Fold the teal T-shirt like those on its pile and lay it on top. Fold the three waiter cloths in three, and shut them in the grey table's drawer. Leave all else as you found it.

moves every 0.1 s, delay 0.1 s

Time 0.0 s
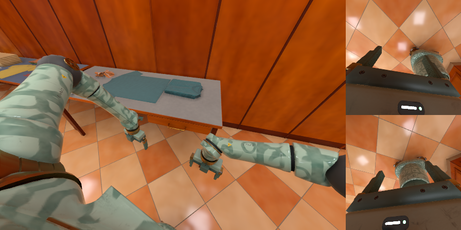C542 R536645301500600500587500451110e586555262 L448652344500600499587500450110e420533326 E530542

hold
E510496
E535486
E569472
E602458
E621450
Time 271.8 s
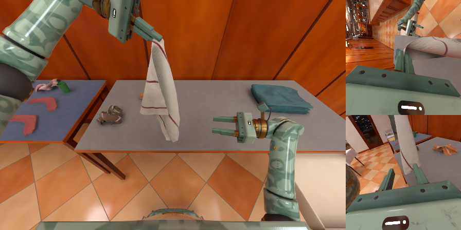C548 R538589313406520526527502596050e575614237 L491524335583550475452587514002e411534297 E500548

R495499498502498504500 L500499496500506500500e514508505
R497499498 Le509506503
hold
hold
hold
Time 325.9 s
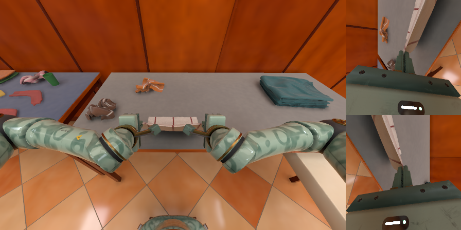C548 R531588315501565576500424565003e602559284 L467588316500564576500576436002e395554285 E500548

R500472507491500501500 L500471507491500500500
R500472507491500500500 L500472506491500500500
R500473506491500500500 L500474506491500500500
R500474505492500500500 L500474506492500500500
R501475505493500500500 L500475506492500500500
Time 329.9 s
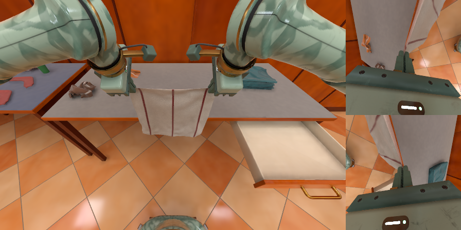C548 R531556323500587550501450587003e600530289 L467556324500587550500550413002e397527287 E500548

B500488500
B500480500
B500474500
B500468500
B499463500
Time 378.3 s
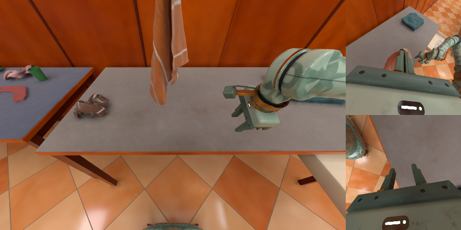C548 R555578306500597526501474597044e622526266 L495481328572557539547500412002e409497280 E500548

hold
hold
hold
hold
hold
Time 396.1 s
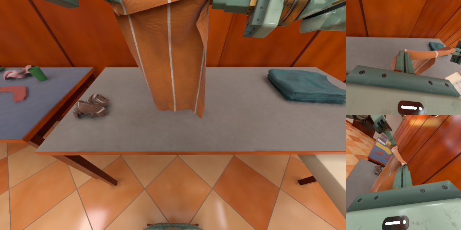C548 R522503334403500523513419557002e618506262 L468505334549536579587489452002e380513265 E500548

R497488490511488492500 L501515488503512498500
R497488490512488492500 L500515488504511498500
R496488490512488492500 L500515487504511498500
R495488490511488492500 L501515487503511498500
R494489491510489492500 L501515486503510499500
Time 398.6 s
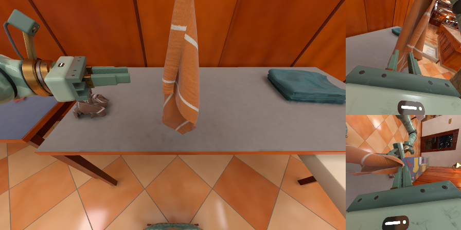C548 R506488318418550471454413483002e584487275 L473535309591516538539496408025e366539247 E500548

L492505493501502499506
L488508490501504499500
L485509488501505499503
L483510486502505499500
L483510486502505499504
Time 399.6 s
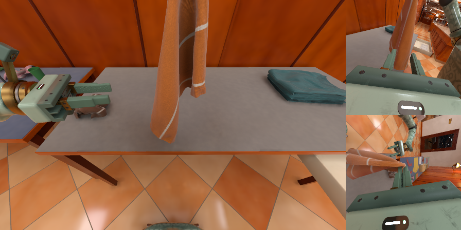C548 R506489318418550471454413483002e584488275 L462542300596513527527499404038e362543231 E500548

L492505494501502499500e500515491
L490505493501502499500e501515490
L492503494e501509492
L496501497500501500500e501504498
hold
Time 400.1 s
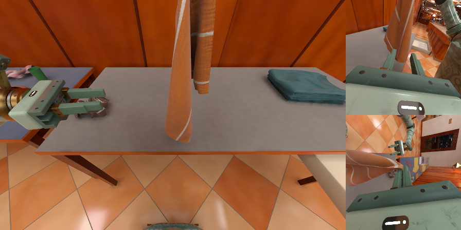C548 R506488318418550471454413483002e584487275 L458544298596512524524500403038e362548227 E500548

hold
hold
hold
hold
hold
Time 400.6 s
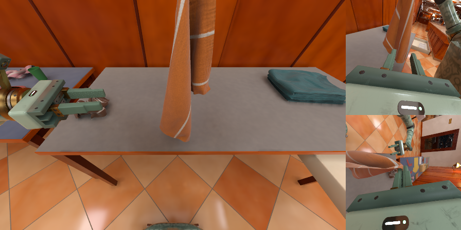C548 R506488318418550471454413483002e584487275 L458544298596512523524499403038e362548228 E500548

hold
hold
hold
hold
hold
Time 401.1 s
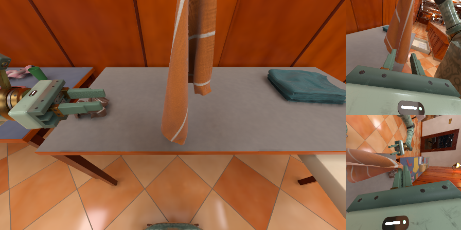C548 R506488318418550471454413483002e584487275 L458544298596512523524499403038e362548228 E500548

hold
hold
hold
hold
hold
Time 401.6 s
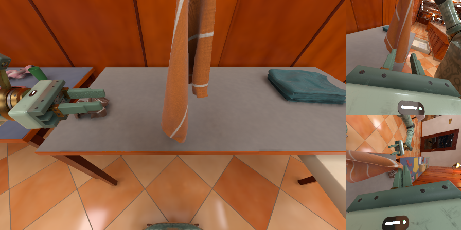C548 R506488318418550471454413483002e584487275 L458544298596512523524499403038e362548228 E500548

hold
hold
hold
hold
hold
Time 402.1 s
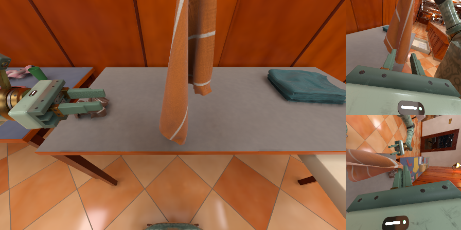C548 R506488318418550471454413483002e584487275 L458544298596512523524499403038e362548228 E500548

hold
hold
hold
hold
hold
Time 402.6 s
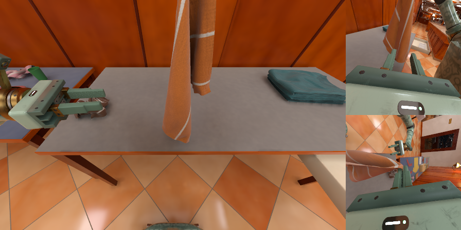C548 R506488318418550471454413483002e584487275 L458544298596512523524499403038e362548228 E500548

hold
hold
hold
hold
hold
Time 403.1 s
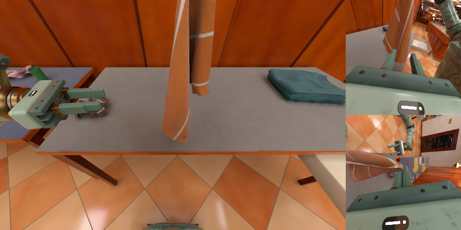C548 R506488318418550471454413483002e584487275 L458544298596512523524499403038e362548228 E500548

hold
hold
hold
hold
hold
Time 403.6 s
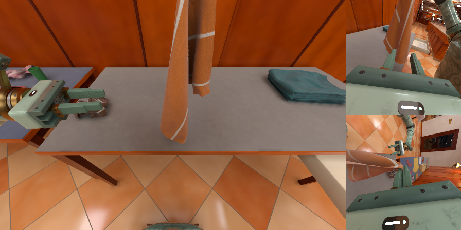C548 R506488318418550471454413483002e584487275 L458544298596512523524499403038e362548228 E500548

hold
hold
hold
hold
hold
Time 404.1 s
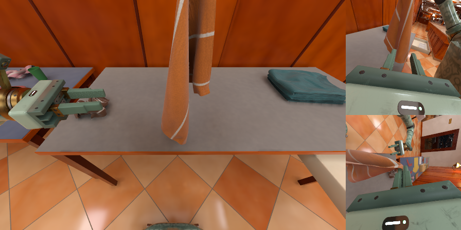C548 R506488318418550471454413483002e584487275 L458544298596512523524499403038e362548228 E500548

hold
hold
hold
hold
hold
hold
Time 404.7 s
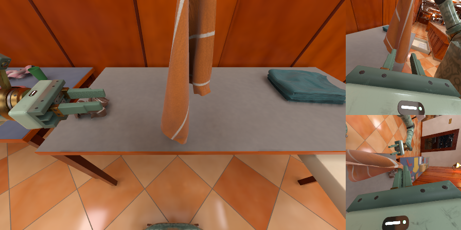C548 R506488318418550471454413483002e584487275 L458544298596512523524499403038e362548228 E500548

hold
hold
hold
hold
hold
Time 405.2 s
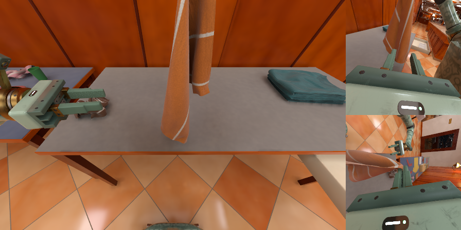C548 R506488318418550471454413483002e584487275 L458544298596512523524499403038e362548228 E500548

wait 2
R500499501500503500500 L501500501500499500500
R501499504500506500500 L502499502500498500500e501503502
R502499505500508500500 L503499503500497500500e501505502
R502499506500508500500 L504499504500497500500e501505503
R501499507500509500500 L504499504500497500500e500504502
R501499508500511500500 L504499505500497500500e500504503
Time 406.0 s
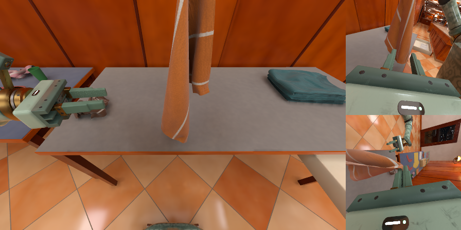C548 R506488321415549480452413488002e588487272 L460544300595512527528499404038e363550229 E500548

R502499508500512500500 L504500505500496500500e501504504
R503498508500512500500 L504499506501496499500
R502499509500512499500 L505499506501496499500
R502498510501513500500e509498493 L505499506500496500500
R502499511500514500500e510500494 L505499507500495500500
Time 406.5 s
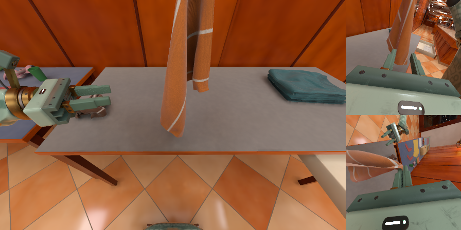C548 R507488325413550498450413499002e592485268 L462544303593511534534500406038e363551231 E500548

R503499511500515500500e510501494 L505499507500495500500
R503498511500516500500e509500494 L505499507500495500500
R502498512500516500500e508500494 L505499508500495500500
R502498512500517500500e506498494 L506499508500494500500
R503499513500517500500e504497494 L507499508500494500500
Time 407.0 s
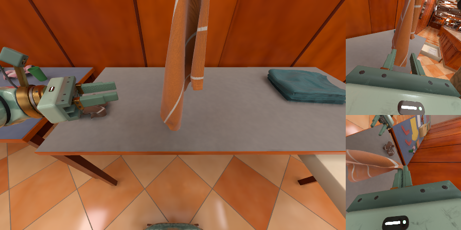C548 R508487332416549522452413512002e597485265 L464544307590511542542499409038e363550235 E500548

R503499513500517500500e502496493 L506499508501494500500
R503499514500518500500e500494493 L506499508501494500500
R502499514500518500500e497492493 L506499508500494500500
R502499513500518500500e495491493 L506498508500495500500
R502499513499519500500e492490493 L506499508500495500500e504506512
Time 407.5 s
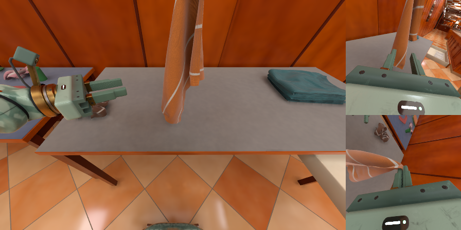C548 R510487339427549547458413526002e596482262 L468544311585511551552500414038e365551240 E500548

R503499514499519500500e490489494 L506500509500494499500e505509512
R503498514500518500500e488488494 L506499509501494499500e507513513
R503499514500518500500e486488495 L506499509500494500500e508517514
R502499514500518500500e484489496 L506499509500493500500e510518514
R502498513500518500500e482489497 L506498509500493499500
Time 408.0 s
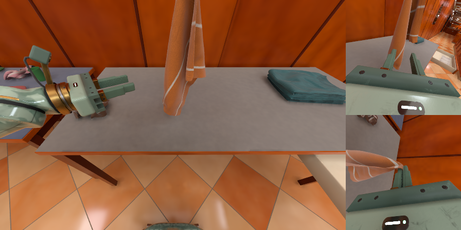C548 R511487347446550568469413539002e590476259 L471543316580510559560500420038e369557247 E500548

R503498513500518500500e481491498 L506499509500494499500
R503499513500518501500e480492500 L505499508500494500500
R503499513500517501500e479494502 L505499508500494500500
R502498512500517500500e479495504 L506498507501495500500
R502498511500516500500e479497506 L506499507501495500500
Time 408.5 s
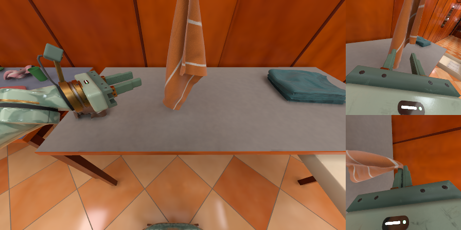C548 R512486354468549581482413546002e580473260 L474543321573510568568500427038e375566254 E500548

R502498511500515500500e479498506 L505499508500495500500
R503499511500515501500e479501508 L505499507500495499500
R502499511500514501500e480502509 L505498506500495499500
R502500510500513500500e480503510 L505499506500496500500
R502499508500512500500e481504510 L504499505500496500497
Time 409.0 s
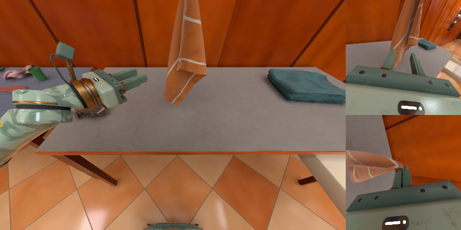C548 R513486360491550586495413549002e569473264 L477543325567509574574499433038e381571260 E500548

R502499508500512500500e482505510 L504500505500496500500
R501499508500511500500e482506510 L504500505500497500500
R501499507500510500500e482506509 L504499505500497500500
R501499507500509500500e482506507 L503500504500497500500
R502499506500509500500e484505506 L503499503501497500500
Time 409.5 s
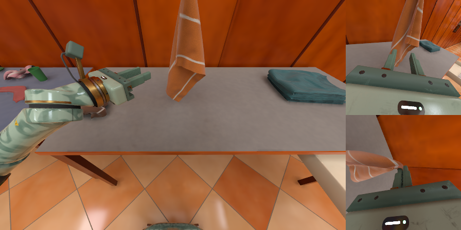C548 R514486365509550586506413550002e560476268 L479543328562509578578499438035e386574264 E500548

R501499505500507500500e486505506 L502499503501498500500
R500499502500504500500 L502499501
hold
hold
L500499499500499500500
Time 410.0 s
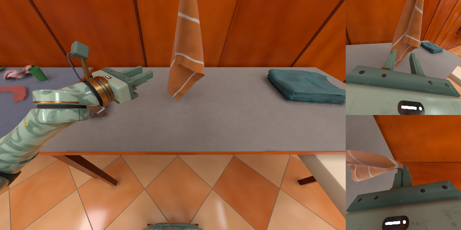C548 R515486366515550585509413549002e556478270 L480543329560508579580500439035e388575265 E500548

hold
hold
hold
hold
hold
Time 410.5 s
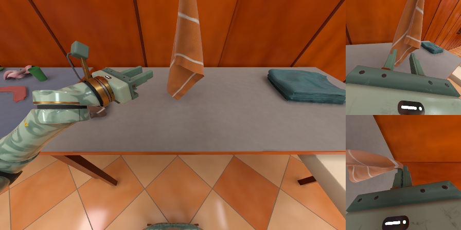C548 R514486366515550585509413549002e556478270 L480543329560508580580500440035e388576266 E500548

hold
hold
hold
hold
hold
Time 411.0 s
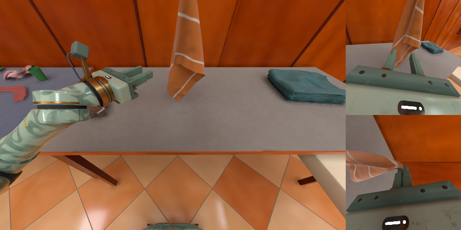C548 R515486366515550585509413549002e556478270 L480543329560508580580500440035e388576266 E500548

hold
hold
hold
hold
hold
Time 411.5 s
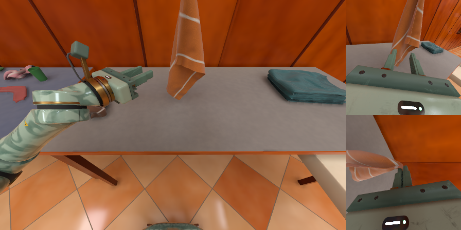C548 R515486366515550585509413549002e556478270 L480543329560508580580500440035e388576265 E500548

hold
hold
hold
hold
hold
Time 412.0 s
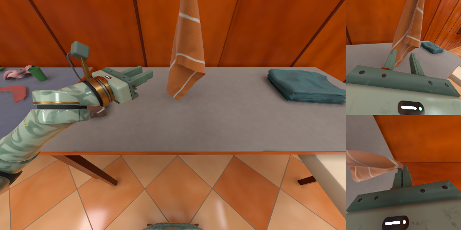C548 R515486366515550585509413549002e556478270 L480543329560508580580500440035e388576265 E500548

hold
hold
hold
hold
hold
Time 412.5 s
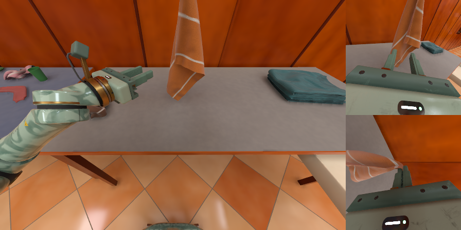C548 R515486366515550585509413549002e556478270 L480543329560508580580500440035e388576265 E500548

hold
hold
hold
hold
hold
L504499502499499500500
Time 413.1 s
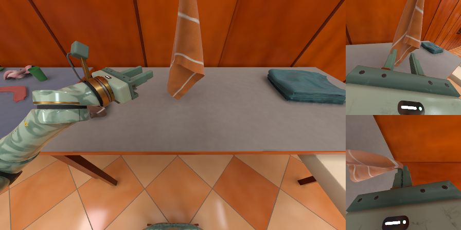C548 R514486366515550585509413549002e556478270 L480543329560508580580500440035e388576266 E500548

L508499504498498500497
L512499506498497501500
L513500506498496502500
L514499508498495502500
L515499510497494501497
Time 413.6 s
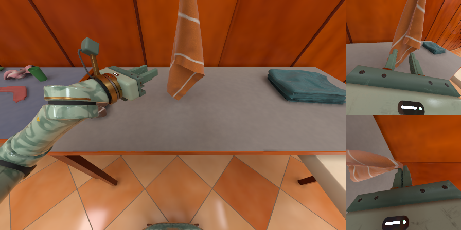C548 R515486366515550585509413549002e556478270 L485543332556512582583499444032e397577273 E500548

L516499512497493501500
L516500512497493502500
L516499513497493502500
L515499514497493502500
L514499515497493502500
